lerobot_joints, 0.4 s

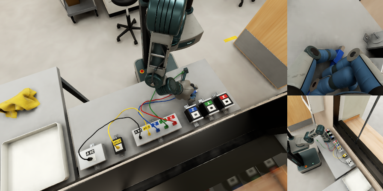R joints 24 9 39 131 -42 32 -19, 464 6 18, -3 69 -72, 100 4 0, 8, tips 0 -9 157, -17 0 122, 0 18 158, 23 0 93. Torso joints 518. Base. Camera 692 -316 717, -38 7 -92, 27 96 -4
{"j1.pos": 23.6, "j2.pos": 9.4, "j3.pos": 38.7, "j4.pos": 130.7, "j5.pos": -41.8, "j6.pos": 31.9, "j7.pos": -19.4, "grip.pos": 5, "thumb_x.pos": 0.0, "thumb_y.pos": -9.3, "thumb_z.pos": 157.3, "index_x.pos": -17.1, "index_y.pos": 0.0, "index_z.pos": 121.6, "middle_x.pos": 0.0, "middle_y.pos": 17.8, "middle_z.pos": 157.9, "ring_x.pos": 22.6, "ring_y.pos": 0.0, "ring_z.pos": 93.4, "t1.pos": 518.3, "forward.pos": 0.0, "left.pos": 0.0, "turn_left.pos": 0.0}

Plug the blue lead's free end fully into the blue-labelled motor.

{"j1.pos": 23.6, "j2.pos": 9.4, "j3.pos": 38.8, "j4.pos": 130.6, "j5.pos": -41.8, "j6.pos": 31.8, "j7.pos": -19.3, "grip.pos": 0, "thumb_x.pos": 0.0, "thumb_y.pos": 9.5, "thumb_z.pos": 147.2, "index_x.pos": -24.2, "index_y.pos": 0.0, "index_z.pos": 106.7, "middle_x.pos": 0.0, "middle_y.pos": -2.8, "middle_z.pos": 146.9, "ring_x.pos": 23.5, "ring_y.pos": 0.0, "ring_z.pos": 98.1, "t1.pos": 518.2, "forward.pos": 0.0, "left.pos": 0.0, "turn_left.pos": 0.0}
